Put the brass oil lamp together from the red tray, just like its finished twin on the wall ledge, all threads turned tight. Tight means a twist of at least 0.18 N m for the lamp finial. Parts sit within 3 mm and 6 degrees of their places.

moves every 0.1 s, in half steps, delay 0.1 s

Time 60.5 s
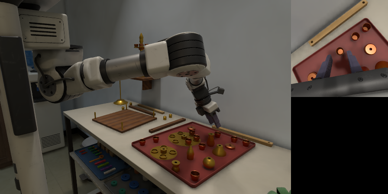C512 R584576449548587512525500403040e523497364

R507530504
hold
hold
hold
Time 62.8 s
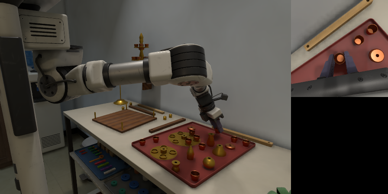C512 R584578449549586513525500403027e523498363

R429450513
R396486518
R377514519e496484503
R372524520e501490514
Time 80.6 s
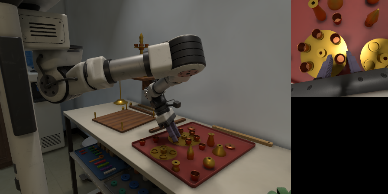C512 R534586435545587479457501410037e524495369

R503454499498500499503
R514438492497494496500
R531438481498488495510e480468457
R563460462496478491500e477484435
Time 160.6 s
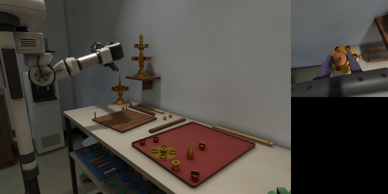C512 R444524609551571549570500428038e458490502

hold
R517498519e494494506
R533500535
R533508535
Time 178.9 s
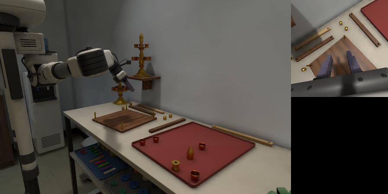C512 R483545504556581517529500404038e447503402

R549528379500512504500e415532419
R547534382500512504500
R548542385497512505500
R548546385497510505500
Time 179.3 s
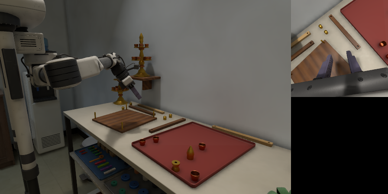C512 R493552479554583512521501402038e430510386

R547554386498510503500
R546558388500510504503
R544562392500510504500
R542562395498510503500e460524485
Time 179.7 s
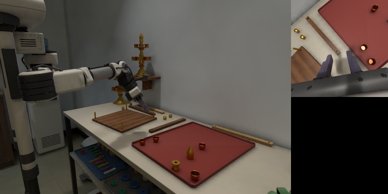C512 R503563455552585508514501401038e417518379

R537564408498510503500e468520487
R530564425498508503500
R519558458
R507544483500502500500
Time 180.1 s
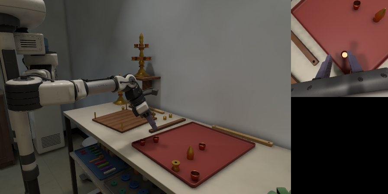C512 R510577438550587504508500400041e412523377

R499524497
hold
R500500500
hold
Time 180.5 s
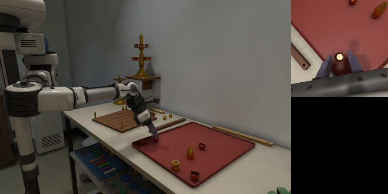C512 R510581437550587504508500400041e412525377

R502502501
R506514506
R507526508
R506530506
R502524501
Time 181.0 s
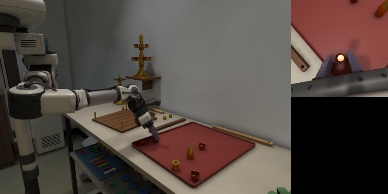C512 R511586438550587504508500400041e413528378

R500514500
hold
hold
R500498500500500500474
hold
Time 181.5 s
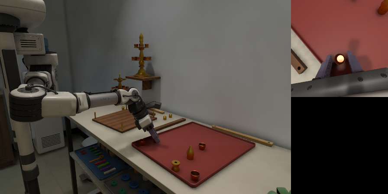C512 R511587438550587504508500400041e413529378

R500500500
hold
hold
hold
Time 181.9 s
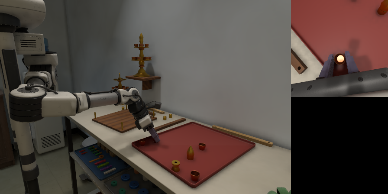C512 R511587438550587504508500400027e413529378

hold
hold
R500474500
R498444503
R490410515500498500500
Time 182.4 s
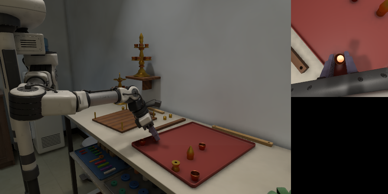C512 R511582438550587504508500400027e413526378

R477394533500494500500
R454402562500486500500
R438424587500482500500
R429438600500480500500e517458507
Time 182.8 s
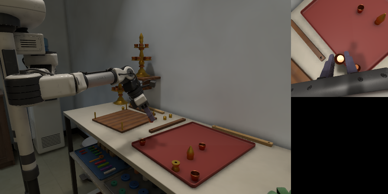C512 R503562450550586508516500401027e414516378

R426446605499478502500
R427450608501478503500
R430454614502476501500
R432460618500476500500e566462539
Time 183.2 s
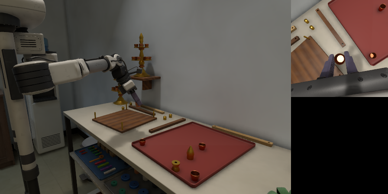C512 R487551472548587515531500405027e422508382

R435464622500476500500e578460553
R438468624502476501500e585464565
R444474627502476501500e590466577
R447478628502476501500e590464593
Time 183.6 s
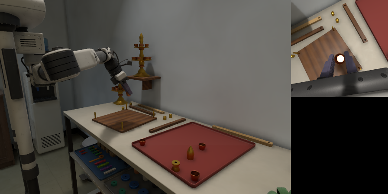C512 R475544498544587523547500412027e440500395

R446480630500476500500e590466607
R446480630500476500500e581466614
R449480629502476501500e570470621
R452478631502476501500e559472624
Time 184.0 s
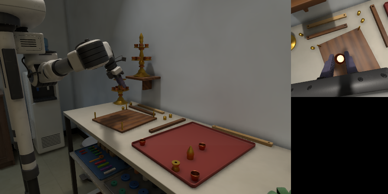C512 R464540525540587530561500421027e457492419

R455478631500476500500e548472627
R457476632500476500500e538478630
R461474632503476499500e526484626
R466472632503476499500e515488625
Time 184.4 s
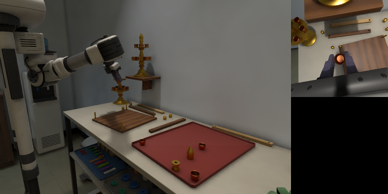C512 R455535553534587537574500433027e465487447

R470472632500476500500e507490623
R474470634500476500500e499494621
R478468634502476501500e492498617
R483470626503478499500e486502609
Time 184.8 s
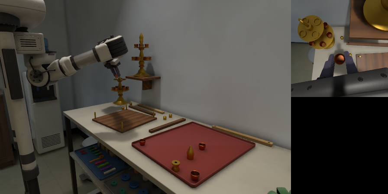C512 R449529581526587541585500447027e465485474

R485472613503482499500e481502597
R489478585503486499500e481500572
R496484557501490498500
R501492528
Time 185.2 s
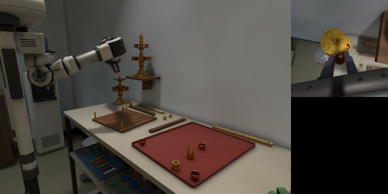C512 R446524600522587544590500456027e461485490

hold
R503500499502500501500
hold
R502504501
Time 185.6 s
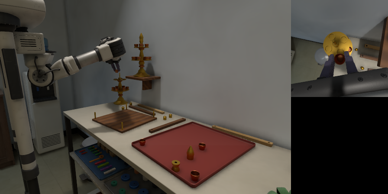C512 R447524601522586545590500457027e461486490

R505518512
R511534522
R512546525
R511550522
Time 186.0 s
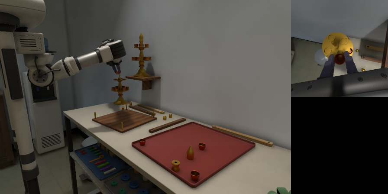C512 R448530605522587545590500457027e461489493

R507546513
R503536506e503512504
R500526500
R500518500
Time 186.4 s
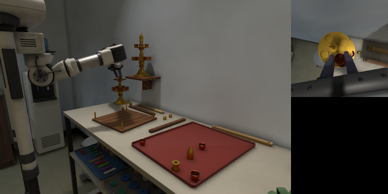C512 R449538607522587545590500457027e462493495

R500510500
R500504500
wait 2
R500502500498500499510
hold
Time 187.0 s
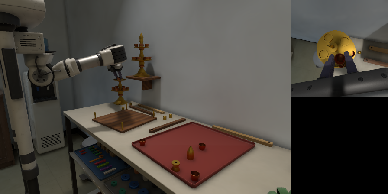C512 R449539607522586545590500457027e462493495

hold
hold
R500500500
hold
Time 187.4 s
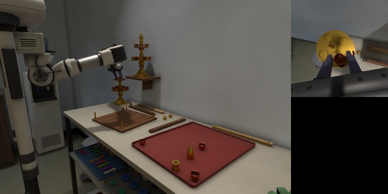C512 R449539607522587545590499457037e462493495

R500486500
R500462500
R503438490500502500500
R508428473500508500500e496462477
